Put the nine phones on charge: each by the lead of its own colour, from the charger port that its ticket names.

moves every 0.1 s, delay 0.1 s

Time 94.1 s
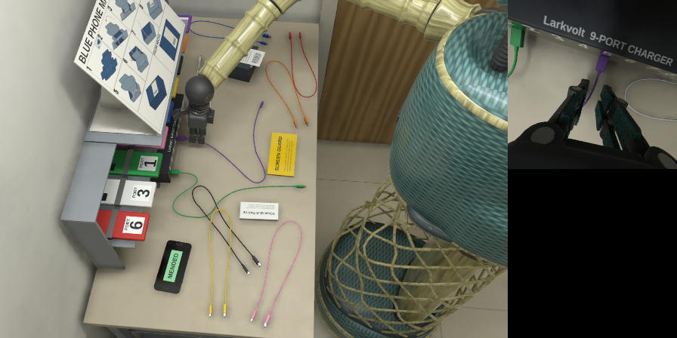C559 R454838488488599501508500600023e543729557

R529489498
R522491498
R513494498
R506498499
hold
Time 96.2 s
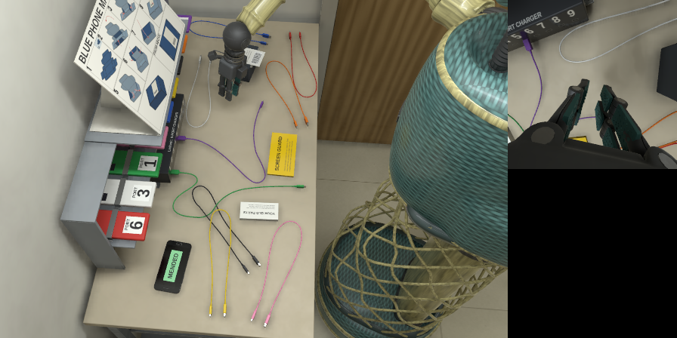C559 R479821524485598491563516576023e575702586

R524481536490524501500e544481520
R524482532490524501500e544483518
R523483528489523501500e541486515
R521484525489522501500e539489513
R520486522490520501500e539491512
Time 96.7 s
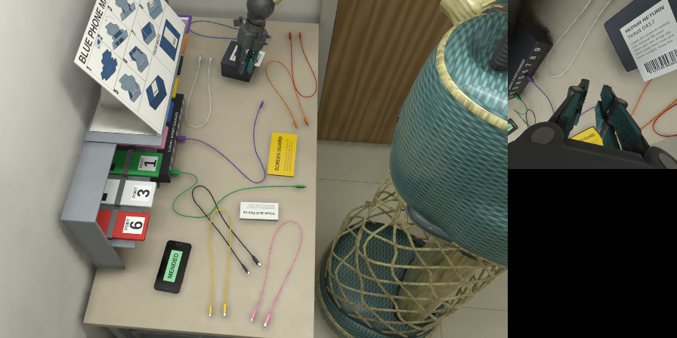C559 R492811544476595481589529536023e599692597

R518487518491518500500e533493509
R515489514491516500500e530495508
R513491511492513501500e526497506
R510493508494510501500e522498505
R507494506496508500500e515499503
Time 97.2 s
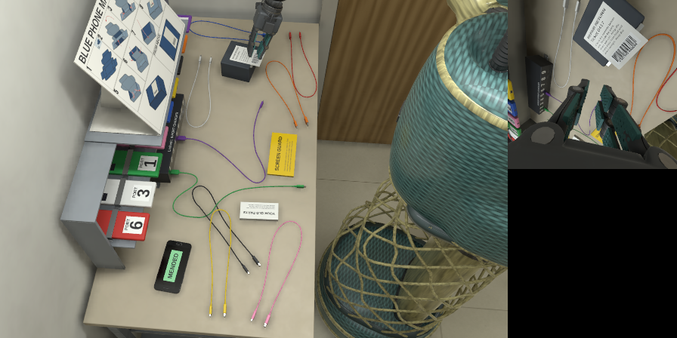C559 R502805553467591474594534499023e617689602

R504496504497505500500e509499502
hold
hold
R500500499
hold
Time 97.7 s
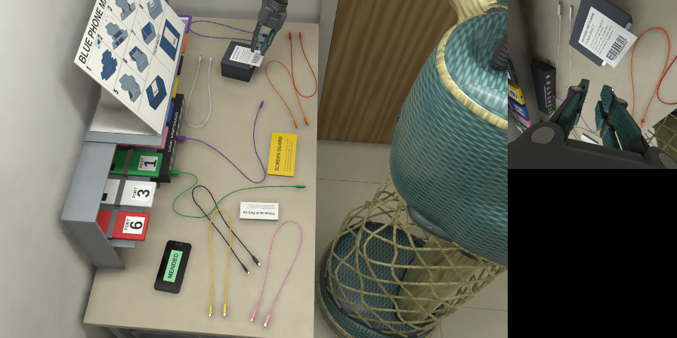C559 R504803555464589473593534490023e622688603

hold
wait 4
R495502502500500500540
R488506507500500500540
R477512515500500500540
R469516523500500500531
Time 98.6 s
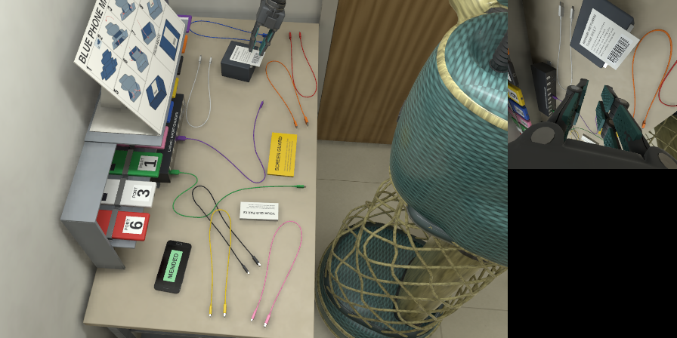C559 R502804557464589472593534490035e620690603

R461520529
R456523532
R455524531
R457523528501501501500
R461522523e466524490
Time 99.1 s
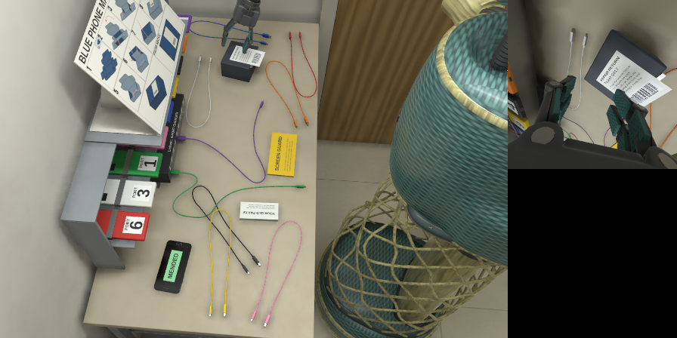C559 R481816572465589472594533490066e605705602

R464521516
R467521509
R471521505
R472525503
R470532502500500502500
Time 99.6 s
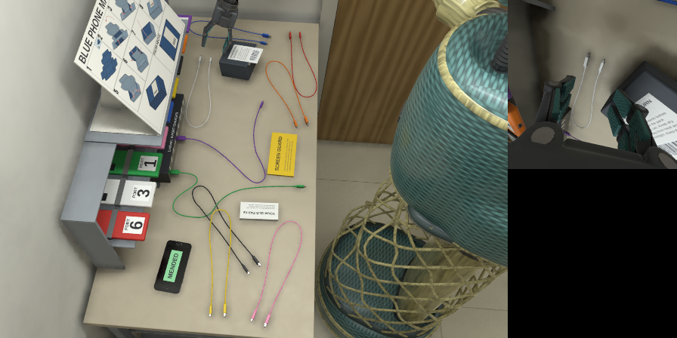C559 R463824580466590473594533490067e588716596

R473532499
R481524495
R492514494
R498507497
hold
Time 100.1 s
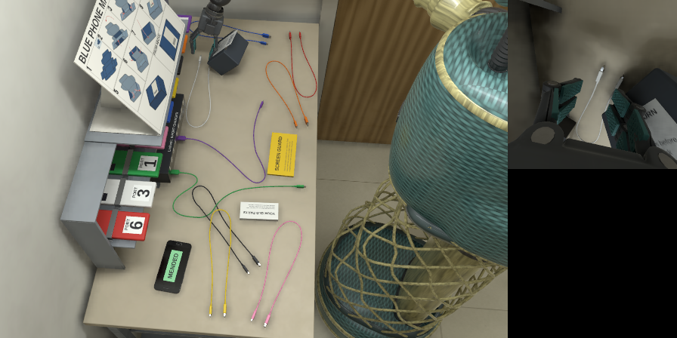C559 R451834581466590472594532490063e577726590

hold
R501506499
hold
hold
R502510498500500501460
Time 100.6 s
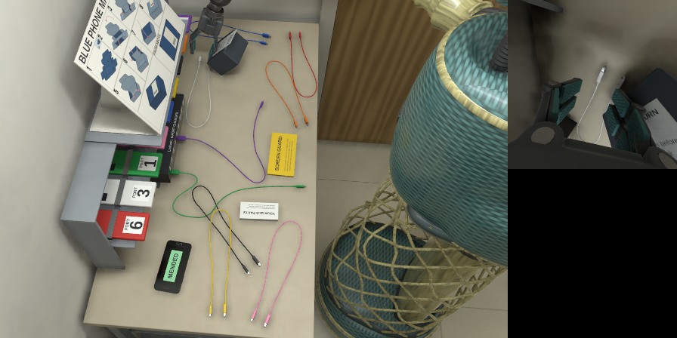C559 R451834581465590472594533490063e577727590

R503515498500500502460
R504519498501500502460
R504518498501501502468
R501508499
hold
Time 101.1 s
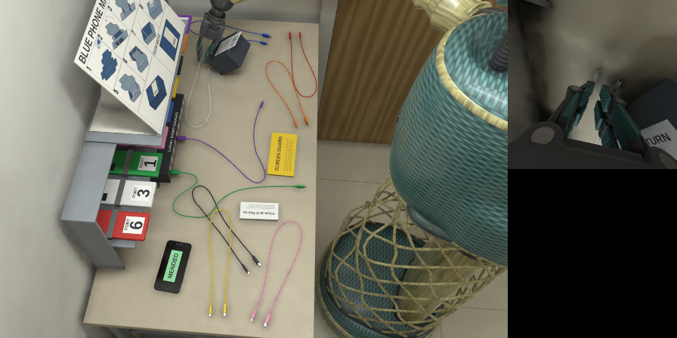C559 R452840580465589473594534490021e578730590

hold
R500499499
hold
hold
hold
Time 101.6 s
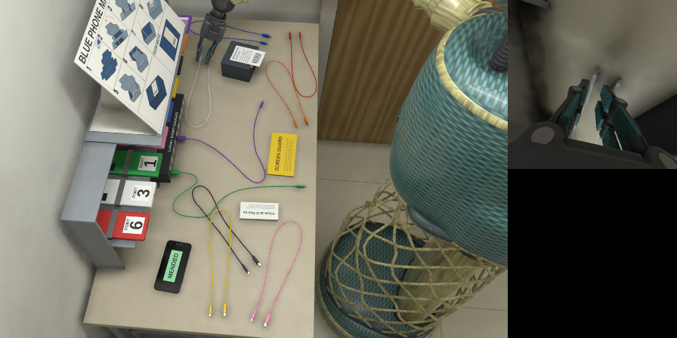C559 R452840580464589473593535490023e578730590

hold
R499501499
R498503499500499500500
R498504499
R497504500
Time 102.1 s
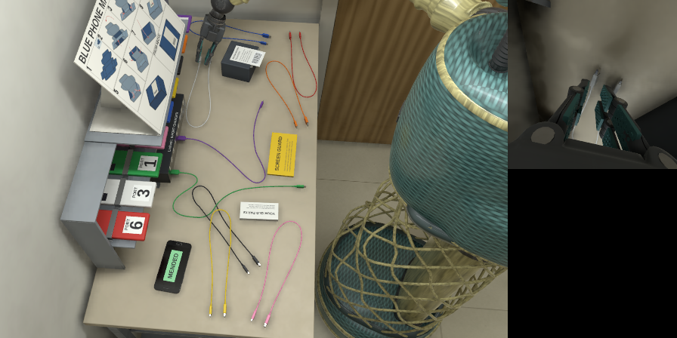C559 R452841580464589473593535490023e578731590

R497504500
R498505500
R498504500
R498503500
R499502500
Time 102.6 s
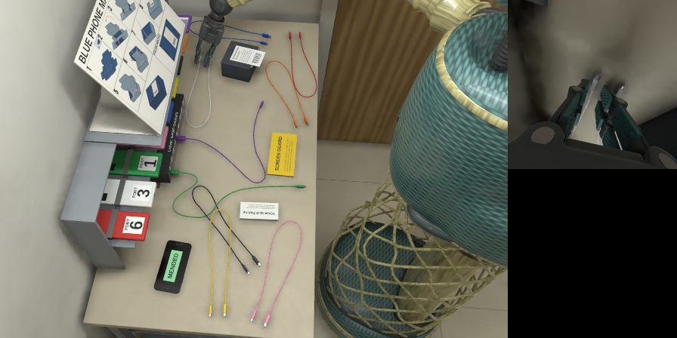C559 R450843580464589473593535490023e576733589

R499502499
R499502499
R499503499
R500500499
hold
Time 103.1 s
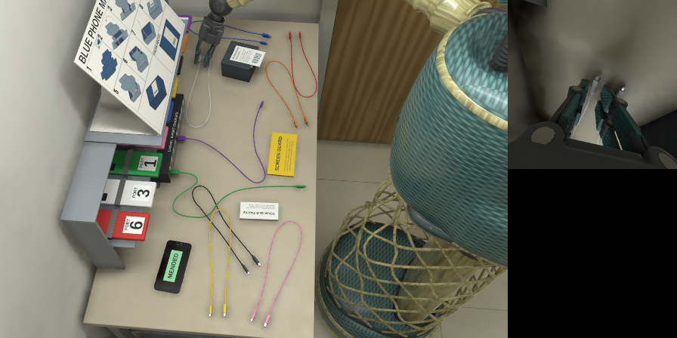C559 R450844580464589473593535490022e576734588

hold
hold
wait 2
R498501499500500500478
R497502500
hold
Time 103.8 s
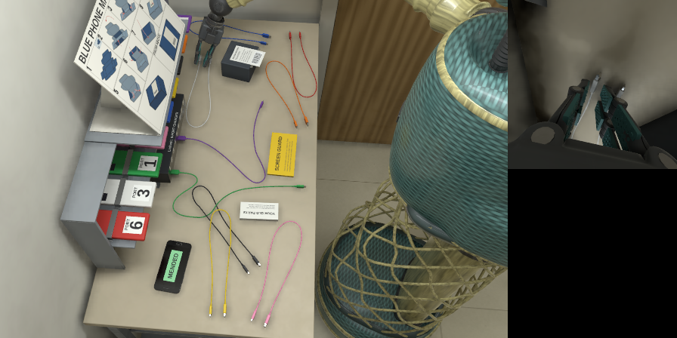C559 R450844580464589473593535490022e576734588

R499501499500500499500
R500501499
hold
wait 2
R500499499
R500496499
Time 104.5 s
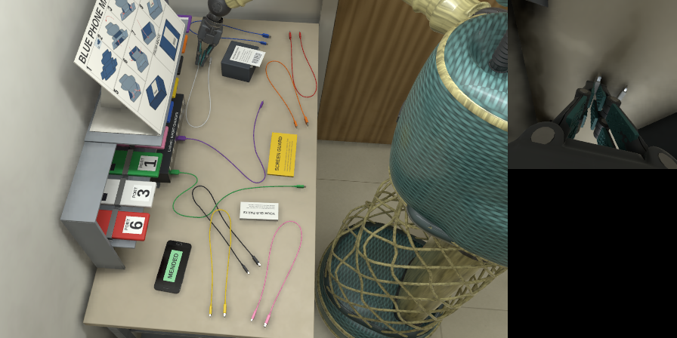C559 R449844580464589473593534490007e575734588

R500490499
R501484498
R502481496500501500500
R501479496499501499500e502482501
R501477497
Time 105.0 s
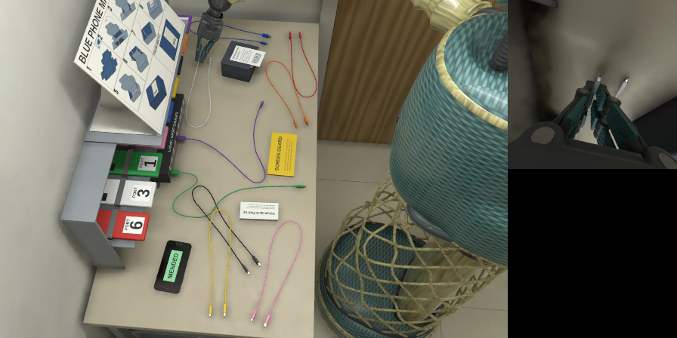C559 R450837579464589473593534489007e576730589

R501478497
R502480496500501499500
R500476497
R501478495
R501480493500501499500
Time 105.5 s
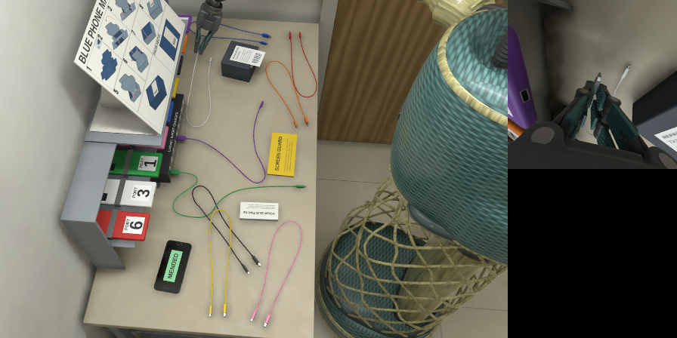C559 R450825578465590473594533488007e578720590

R503483488500502498500
R503486483500503497500
R505492475499504496500
R506495469499505495500
R507498465499506495500e490480491
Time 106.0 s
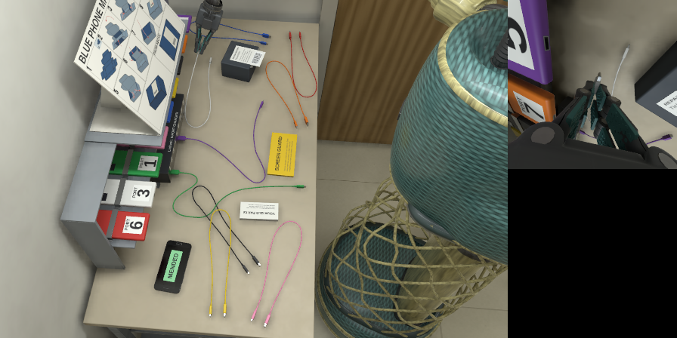C559 R452818569468591474594528483007e578712590

R507498464499506495500e489478489
R509499464498506494500
R510499466498507494500
R513500468498507494500
R517500470498506494500
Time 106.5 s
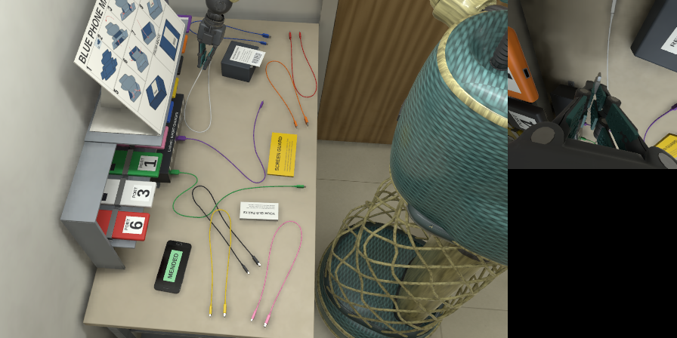C559 R457818550474593476594518470007e573701585

R521499473498506495500
R525499476498506495500e500481495
R527499478497506494500
R526500479497506494500
R524503482498506495500
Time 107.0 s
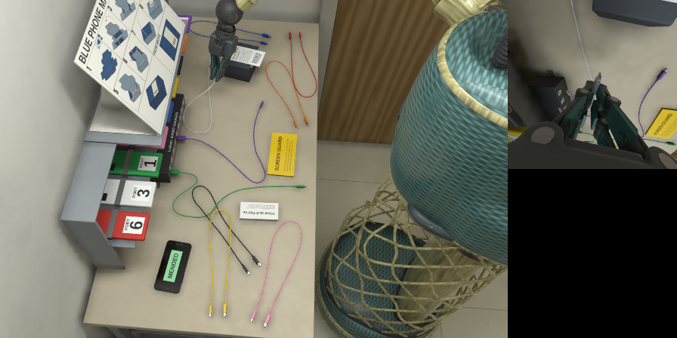C559 R470817536480595475591507458007e573691582

R519505485498504496500
R514510489498503497500
R508513493
R505515496500501499500
R503517498e493507497
